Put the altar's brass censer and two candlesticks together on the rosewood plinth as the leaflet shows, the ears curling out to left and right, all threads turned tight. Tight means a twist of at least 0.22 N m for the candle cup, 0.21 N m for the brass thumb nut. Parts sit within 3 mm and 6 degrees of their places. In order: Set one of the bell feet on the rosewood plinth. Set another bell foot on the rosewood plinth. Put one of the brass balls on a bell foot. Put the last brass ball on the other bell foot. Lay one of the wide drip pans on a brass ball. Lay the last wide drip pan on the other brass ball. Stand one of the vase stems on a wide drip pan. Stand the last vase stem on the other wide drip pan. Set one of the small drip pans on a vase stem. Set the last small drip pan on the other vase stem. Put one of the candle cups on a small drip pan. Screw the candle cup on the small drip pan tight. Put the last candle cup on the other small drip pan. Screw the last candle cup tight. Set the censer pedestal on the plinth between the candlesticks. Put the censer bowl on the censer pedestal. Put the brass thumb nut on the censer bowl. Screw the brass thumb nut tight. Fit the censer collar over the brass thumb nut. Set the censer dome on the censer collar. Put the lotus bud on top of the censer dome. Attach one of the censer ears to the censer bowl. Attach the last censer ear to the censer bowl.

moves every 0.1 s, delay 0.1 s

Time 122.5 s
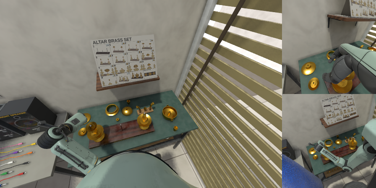C547 R389661331458587526552500585028t519524649i519589650m508553589r487549579e461662256 E488546

R466534505500511501500
R472539503500510500500
R481544500500510500500
R489549498500510501500
R499551496500509501500
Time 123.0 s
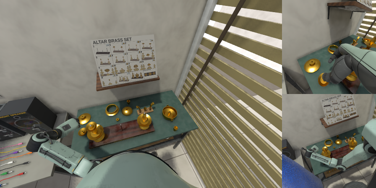C547 R369683334465587535571499571028t519524649i519589650m508553589r487549580e448655258 E488546

R507550494500508501500
R513545493499506500500
R516537494499504500500
R512525496500503500500
R507514499500503500500
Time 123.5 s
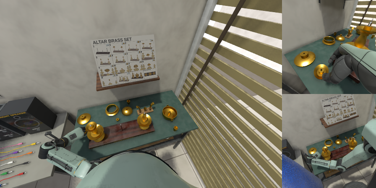C547 R373708331470587540580500560028t519524649i519589650m508553589r487549580e448656257 E488546

R503506500
hold
hold
hold
hold
R496505505t500503500i500498500
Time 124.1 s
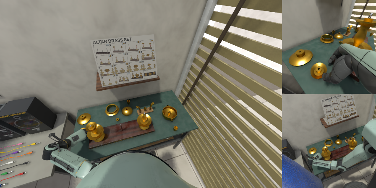C547 R375712331471587541581500558028t519524649i519589650m508553589r487549580e449656257 E488546

R491511511t500505500i500495500
R490514513499500500500t500505500
R491513513t500504500i500496500
R492511511t500504500i500496500m499500501
R494508508t500504500i500496500
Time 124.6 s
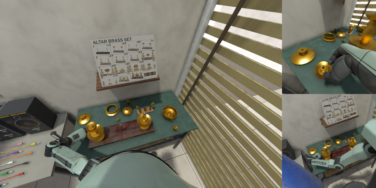C547 R371717336471587540581500558021t519529649i520585650m508553589r487549580e442651260 E488546

R496505505t500504500i501496500
R498503503t500504500i501495500
R500502502t500504500
Rt500504500i500496500
Rt500499500i500496500
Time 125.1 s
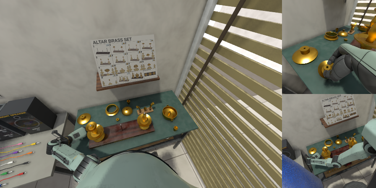C547 R369720339471587540581500558012t520534649i521579650m508552590r487549580e438648263 E488546

Rt500501500i500499500
Rt501507498i501494498m500500499r500500499
Rt501515496i501489496m500500496r500500496
Rt502518495i502485496
Ri502486496m500500496r500500496
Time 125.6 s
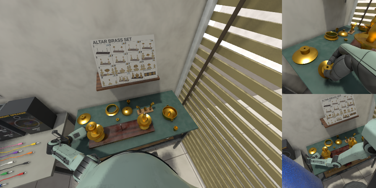C547 R369720339471587540581500558009t519537648i521576649m508553587r487549577e438648263 E488546

R500498500m500500496r500500497
R500491500i502485496r500500497
R500482502500499500500m500500496r500501497
R502470509500497500500
R505461516500496500500i502485495m500500496r500501497
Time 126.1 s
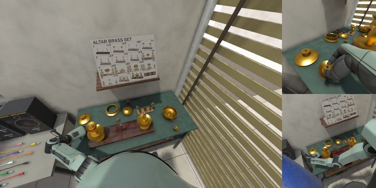C547 R369715340471587540580500559008t519537648i521576650m508553582r487549572e440649263 E488546

R509456522500495500500
R514456526501494500500m500500497r500501497
R519458527501494500500m500501497
R525460525500495500500
R530461523501495500500r500501499
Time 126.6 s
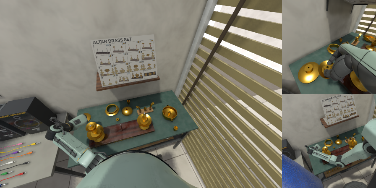C547 R376691353467587536574500568009t519537648i521576650m508554577r487551568e448653265 E488546

R534464519501495500500
R539467516500496500500
R542470513500496500500
R545472510501496500500
R547475507501497500500
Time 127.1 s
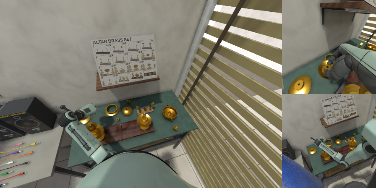C547 R394674361463587533568501574009t519537648i521576650m508554576r487552568e460658268 E488546

R548477504500497500500
R549479502500497500500
R550481501500497500500
R550483499500497499500
R551485498500497499500
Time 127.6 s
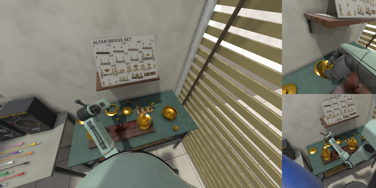C547 R424660363460587530562501579009t519537648i521576650m508554576r487552568e473663266 E488546

R552486497500497500500
R552488496500497500500
R552489495500496499500
R552490494500496499500
R552491494500497500500
